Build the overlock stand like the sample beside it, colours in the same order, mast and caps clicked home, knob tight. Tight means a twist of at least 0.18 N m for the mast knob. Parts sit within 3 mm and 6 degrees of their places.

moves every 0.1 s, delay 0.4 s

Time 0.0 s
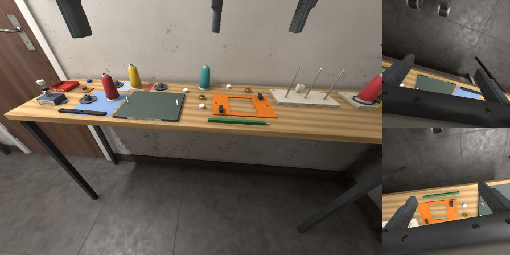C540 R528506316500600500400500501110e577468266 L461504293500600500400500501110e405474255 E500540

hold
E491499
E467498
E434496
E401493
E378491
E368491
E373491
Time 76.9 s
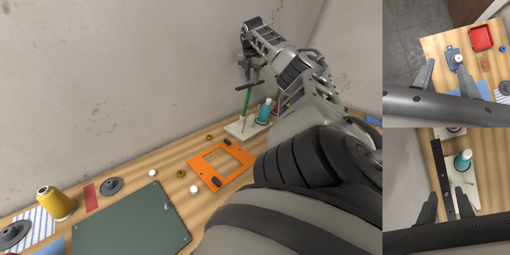C536 R575555417529593520557500418032e570525339 L383561208453588494488500599042e409521140 E448536

hold
hold
R491499496501483499512
R480498490502466498500
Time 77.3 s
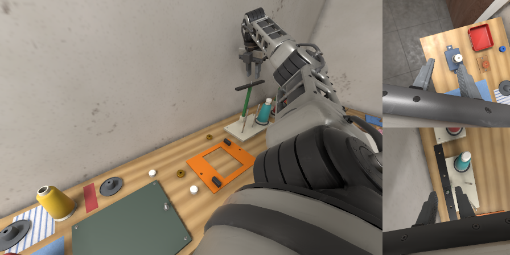C536 R575550418529593521557500418032e568523339 L383561208453588494488500599042e409521140 E448536

R468497480502463498500
R456497473502465499500
R448497467502469499500
R445497464501472500500
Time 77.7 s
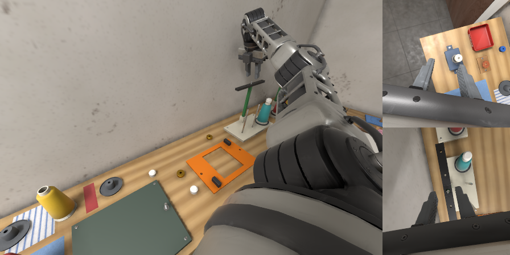C536 R573549417528593524565500424044e571525338 L383561208453588494488500599042e409521140 E448536

R443497462501475500500
R443498462501478500500
R443499461501480500500
R442499461500482501500
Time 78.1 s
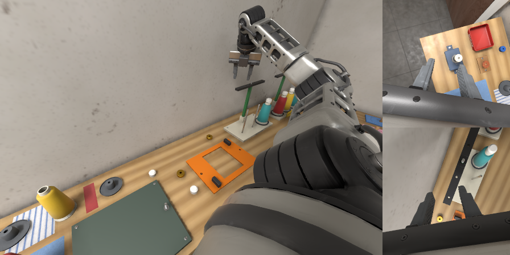C536 R559548408516591537592500462044e582532331 L383561208453588494488500599042e409521140 E448536

R442500461500483501500
R443501461500484501500
R444502461501485501500
R443502461501485501500e476483514 Le501500500
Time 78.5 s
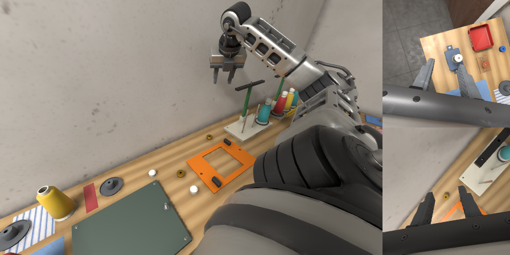C536 R531547390501590543600499500044e583533331 L383561208453588494488500599042e409521140 E448536

R443503461500486500500e472478514
R445502462500487501500
R445504461500487501500
R444505461501487501500
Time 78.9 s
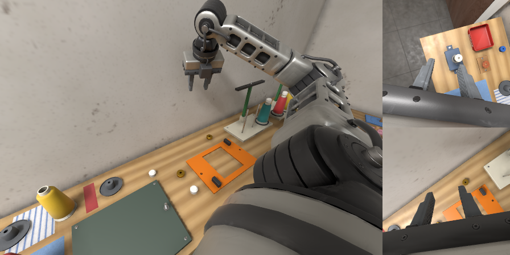C536 R507547373490589544597500524044e576529335 L383561208453588494488500599042e409521140 E448536

R444506461501488501500
R445508462500489501500e451482506
R446509462500489501500e448483502
R446509462500489501500e446487498
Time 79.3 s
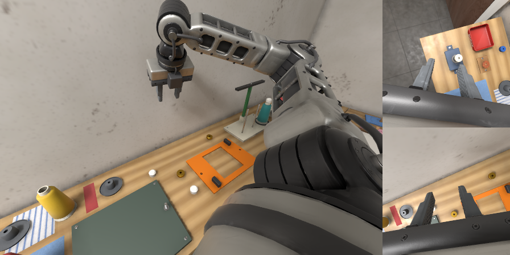C536 R486548359482589542591500541044e562519341 L383561208453588494488500599042e409521140 E448536

R446511462500489501500e446491495
R446513462501489501500
R446514462501489501500
R446516463500490501500
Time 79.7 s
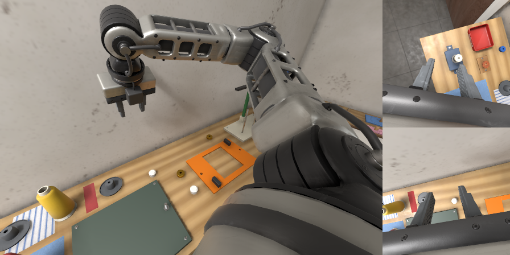C536 R458552340473588538582499558044e540512344 L383561208453588494488500599042e409521140 E448536

R447518464500490501500
R448520464501490501500e451508477
R449524465501491502500e453510473
R450527466500491502500e457514472
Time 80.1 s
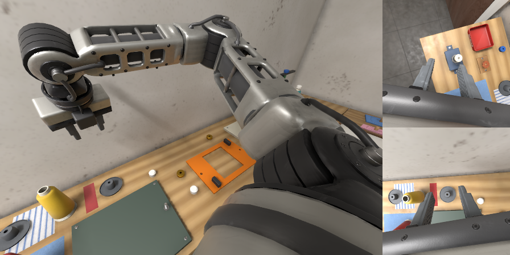C536 R435558323467588534571499570044e515509341 L383561208453588494488500599042e409521140 E448536

R452531468500491501500
R454535469501491501500
R459541472501491501500
R464543476501492501500
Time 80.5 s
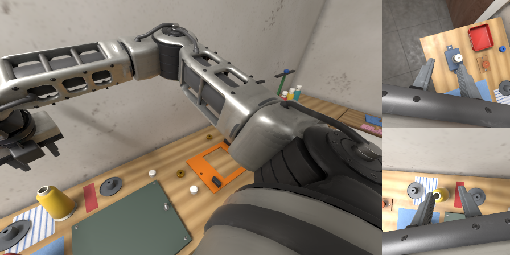C536 R412567307462588530560499580044e493513331 L383561208453588494488500599042e409521140 E448536

R473540483500493502500
R482533490500495502500
R491519497
R497506500501499500500
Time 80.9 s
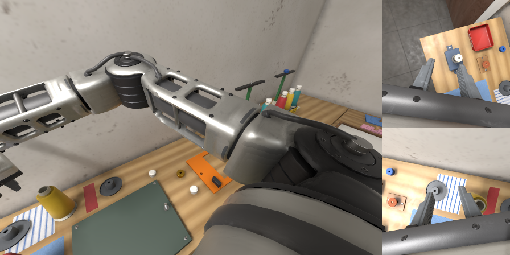C536 R394580294458587525551500586044e476523317 L383561208453588494488500599042e409521140 E448536

hold
hold
hold
hold
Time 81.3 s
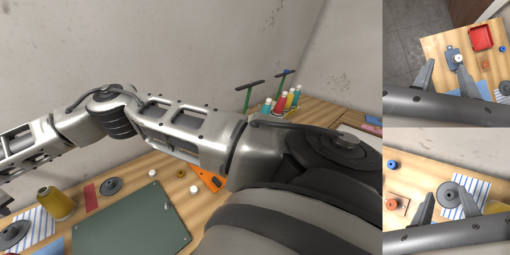C536 R384596287455587521543500590044e471532309 L383561208453588494488500599042e409521140 E448536

R499511501
R499522502
R500526501499500501500
R500522501
R500519501
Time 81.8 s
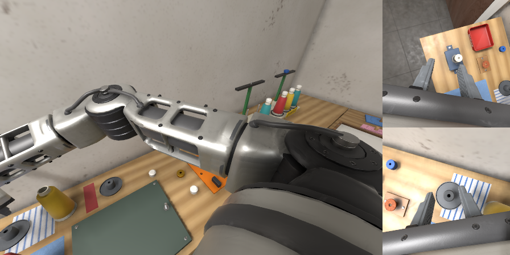C536 R384596287455587522542499591044e471532309 L383561208453588494488500599042e409521140 E448536

R500515500
R500510499
R500506500
R500503500
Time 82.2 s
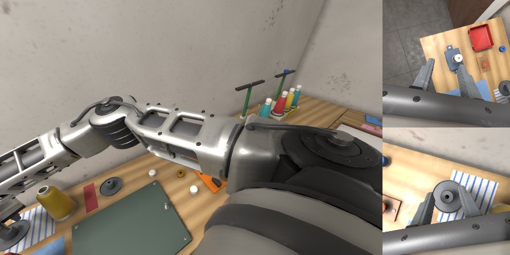C536 R384606287454586521542501591044e470538308 L383561208453588494488500599042e409521140 E448536

R500501500
hold
R500500500500500500460
R500500500500500500460
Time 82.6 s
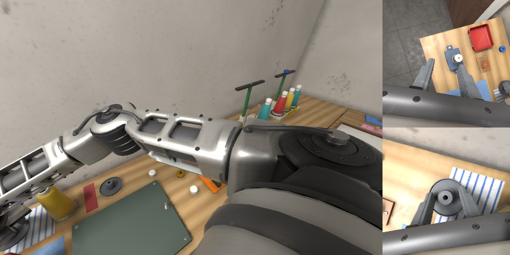C536 R384610287454586521542501591044e470541307 L383561208453588494488500599042e409521140 E448536

R500500500500500500460
R500500500500500500490
R500500500500500500490
R500500500500500500490
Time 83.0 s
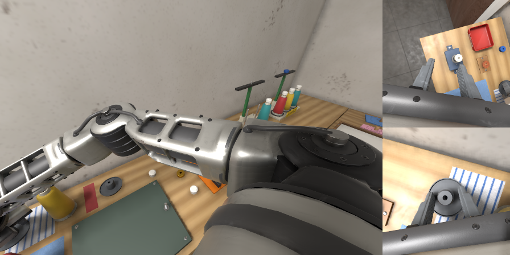C536 R384611287454586521542501591028e470541307 L383561208453588494488500599042e409521140 E448536

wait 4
R500485500
R501468501500501500500
R505454503500506500500
R510448505500511499500
R517445509500513499500e506465509
R524447513500514500500e512463514
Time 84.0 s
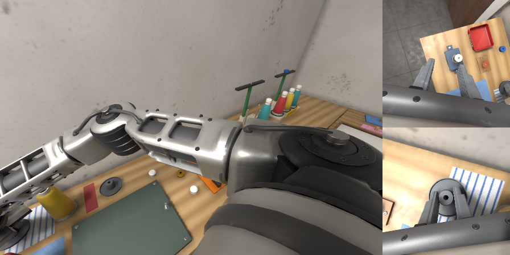C536 R384609287454586521542501591026e470540307 L383561208453588494488500599042e409521140 E448536

R533451516500514500500
R540457519500515499500
R546466523500515499500
R551475525500514499500
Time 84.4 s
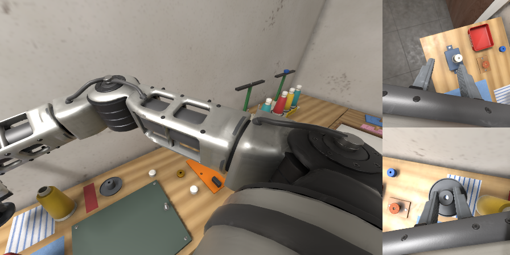C536 R388587290458586527554500584026e472527312 L383561208453588494488500599042e409521140 E448536

R555484526500514499500
R557492527500515499500
R558500527500515499500
R558506527500515499500e540498524
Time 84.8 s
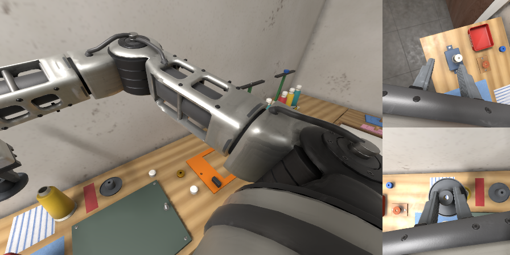C536 R405568298464586535571500571026e482514321 L383561208453588494488500599042e409521140 E448536

R558511527500515499500e541501522
R557515526500515499500e541506520
R556519526499515499500e543510518
R556521526499514499500
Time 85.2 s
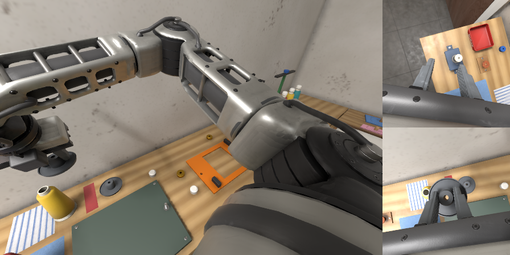C536 R429564309472586542584500554026e498510333 L383561208453588494489500599042e409521140 E448536

R554521525500514500500
R551519522500514499500
R544514519500512499500
R534509515500509499500
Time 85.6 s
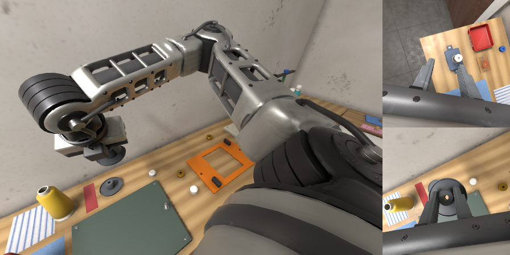C536 R454569320483587547594500535026e517512342 L383561208453588494488500599042e409521140 E448536

R519504508
R506501502500501500500
hold
R500500500
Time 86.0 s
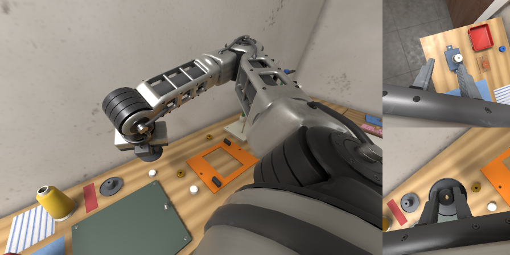C536 R475577330492587549599500516026e537518346 L383561208453588494489500599042e409521140 E448536

B499500499
B496500490
B492500474
R501500500 B487500456
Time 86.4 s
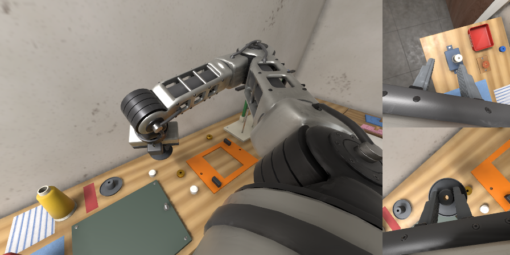C536 R481578332494587549599500512026e542520346 L383561208453588494488500599042e409521140 E448536

L501499501 B484501444
R501500500 B482501440
L500500501 B483501443
B486501453
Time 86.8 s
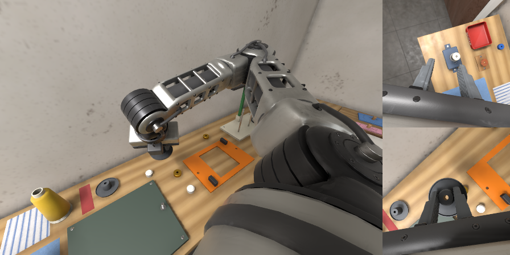C536 R481578332494587549599500512026e545520345 L383561208453588494489500599042e409521141 E448536

L499500500 B491501468
L499501499
R498500500 L499501498
hold
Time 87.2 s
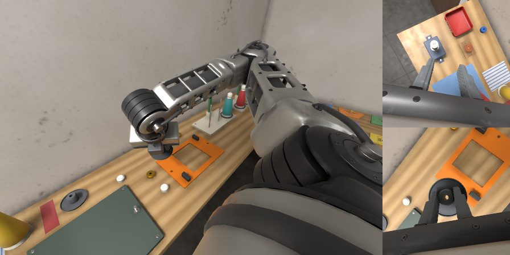C536 R481578332494587549599500512026e542520346 L383561209453588494488500599042e409521140 E448536

hold
hold
hold
hold
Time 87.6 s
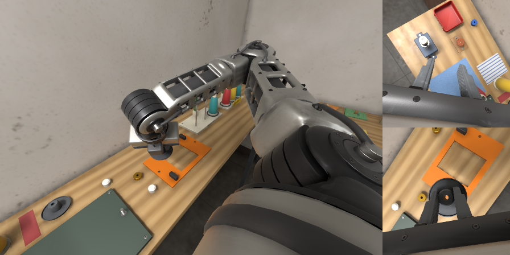C536 R480578332494587549599500512026e542520346 L383561208453588494488500599042e409521140 E448536

L487508505500507500500
L474518510500514500500
L463526513500520500500
L457529516500524500500
L453532518500527500500
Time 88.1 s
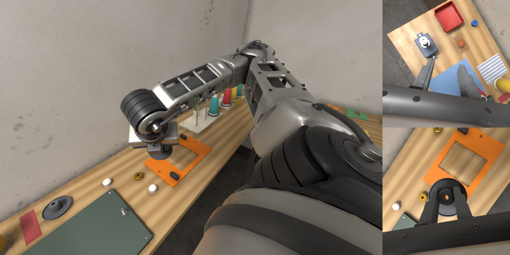C536 R480578332494587549599500512026e542520346 L383561208453588494488500599042e409521140 E448536

L451533519501528500500
L450534519501529500500e489500515
L451534519501529501500e485497523
L452533518501528501500
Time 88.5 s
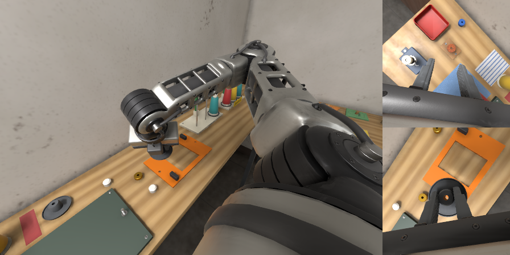C536 R480578332494587549599500512026e542520346 L368571214454589507516501599042e409525140 E448536

L454531517501527501500
L460527515501523501500
L469521512501518501500
L483512508501510501500
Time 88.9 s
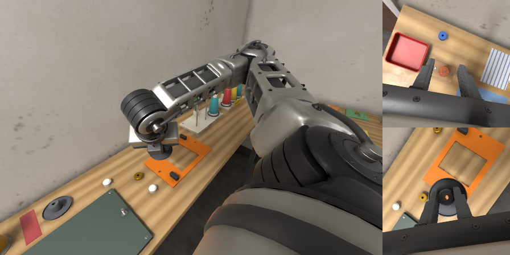C536 R480578332494587549599500512026e542520346 L347586222462589526555500583042e404525147 E448536

hold
hold
hold
L499510499499500500500
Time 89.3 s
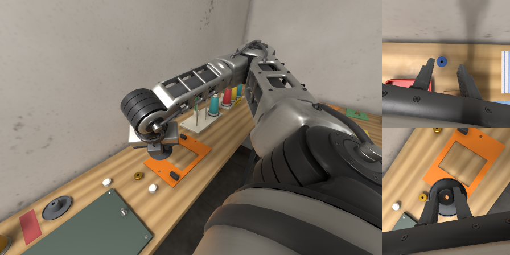C536 R480578332494587549599500512026e542520346 L330597228472588537580500560042e397529161 E448536

L499520498
L500524499
L499521500
L500517500
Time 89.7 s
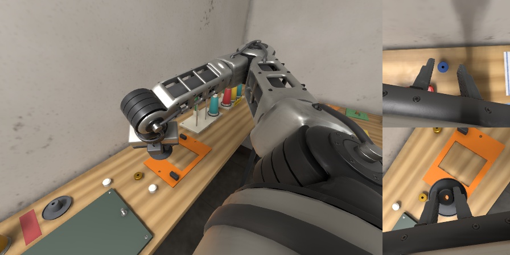C536 R480578332494587549599500512026e542520346 L329598229473588539582500558042e396530162 E448536

L500513500
L500509500
L500506500
hold
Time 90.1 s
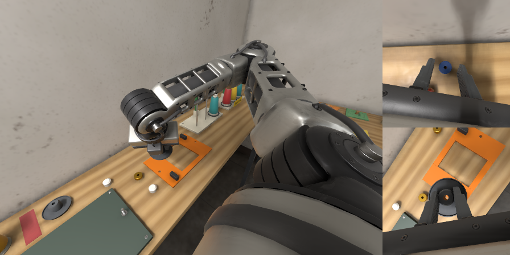C536 R480578332494587549599500512026e542520346 L328607229473588538582500558042e395533165 E448536

hold
L500500500500500500460
L500500500500500500460
L500500500500500500463
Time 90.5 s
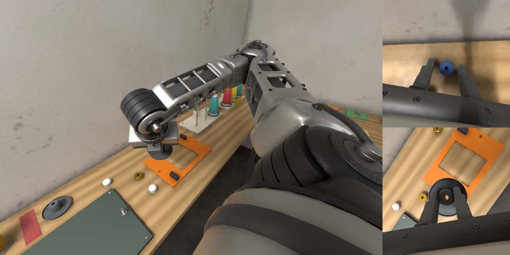C536 R480578332494587549599500512026e542520346 L328612229473588538582500558042e395536166 E448536

hold
hold
hold
R506498514500502500500 L500486500
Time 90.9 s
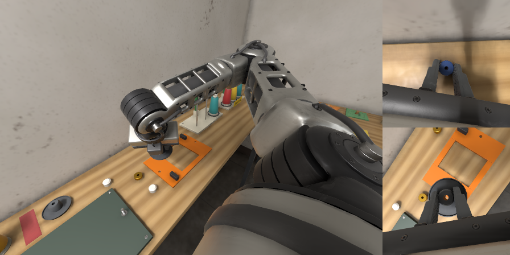C536 R480578332494587549599500512026e542520346 L328612229473588538582500558025e395536166 E448536

R512497530500504500500 L500473500
R518495543500505500500 L500478500
R520494551500506500500 L500493500
R521494555501507500500
R523493557501508500500
R524493558501508500500
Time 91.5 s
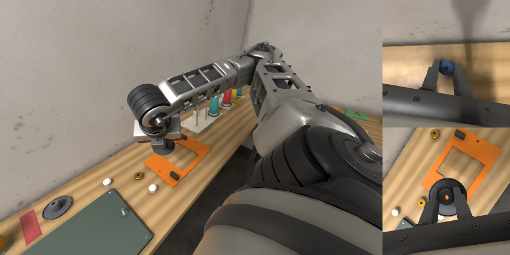C536 R483577338496587549600500509026e548522345 L329606229473588538582500558025e396533164 E448536

R523493559501507500500
R522494557501507500500
R521494554500507500500e503499498
R518494547500506500500e499496500
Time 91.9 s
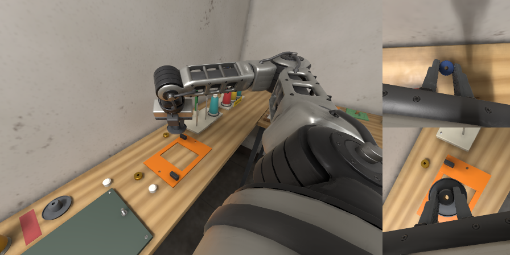C536 R492574361501587549600500499026e564526342 L328604229473588538582500558025e396533164 E448536

R514495536501505500500e497496501
R507497520
hold
hold
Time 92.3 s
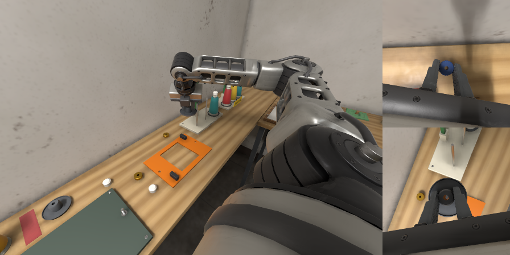C536 R503572386506587549599500488026e568528340 L328604228473588538582500558025e396533164 E448536

hold
hold
hold
hold
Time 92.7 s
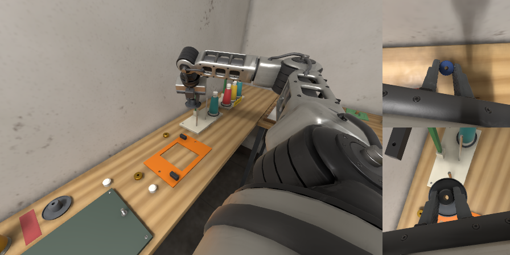C536 R507571396509587549599500483026e568527340 L328604228473588538582500558025e396533164 E448536

R499500500
hold
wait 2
R505501510
R510502520
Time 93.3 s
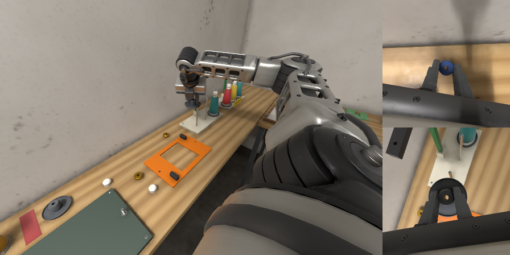C536 R506571396508587549599500483026e568527340 L328604229473588538582500558025e396533164 E448536

R512503525
R511503523
R507503516
R503505508
R501506503
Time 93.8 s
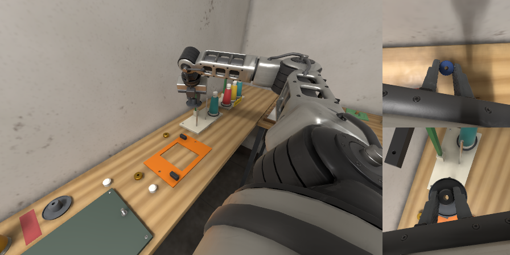C536 R508571400509587549599500483026e567527340 L328604229473588538582500558025e396533164 E448536

R500507500
R500507500
R500506500
hold
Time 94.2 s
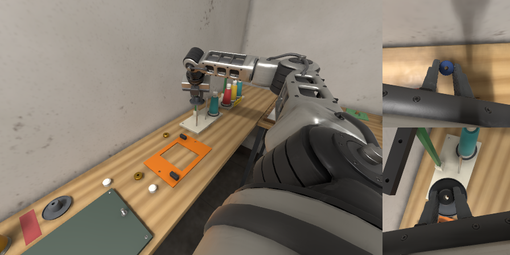C536 R512573408508587549599500483026e567527340 L328604229473588538582500558025e396533164 E448536

R500501499
hold
hold
R500513500
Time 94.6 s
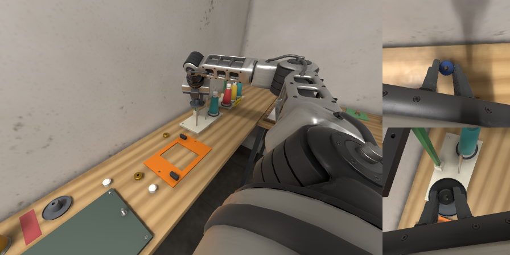C536 R512576408509587549599500483026e567528340 L328604228473588538582500558025e396533164 E448536

R500527500
R500536500
R499540500
R500542500
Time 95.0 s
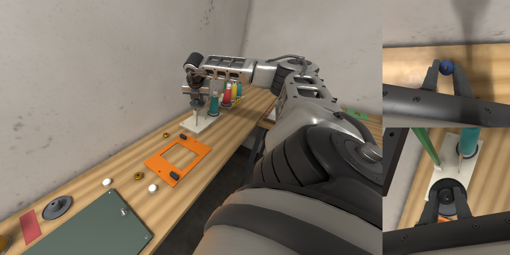C536 R512576408508586550599500483026e567528340 L328604229473588538582500558025e396533164 E448536

R500540500
R500533500
R500526499e494502503
R500516500e496500502
